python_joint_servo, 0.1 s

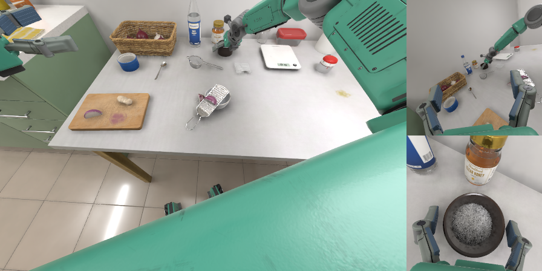R joints 104 19 22 50 127 17 28, 817 -409 801, 68 -7 -73, -10 -100 0, 116. L joints 142 49 31 125 101 -24 0, 515 145 1076, 53 -84 -7, -84 -52 -13, 116. Torso joints 211. Base. Camera 108 -23 1198, 48 -18 -86, -34 -94 0
right.servo_j([1.809, 0.335, 0.377, 0.869, 2.223, 0.290, 0.490])
right.gripper.move(0.116)
left.servo_j([2.484, 0.864, 0.545, 2.189, 1.760, -0.425, 0.002])
left.gripper.move(0.116)
torso.move(0.211)
base.move(0.000, 0.000, 0.000)

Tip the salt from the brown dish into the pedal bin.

right.servo_j([1.809, 0.335, 0.379, 0.868, 2.224, 0.293, 0.489])
right.gripper.move(0.075)
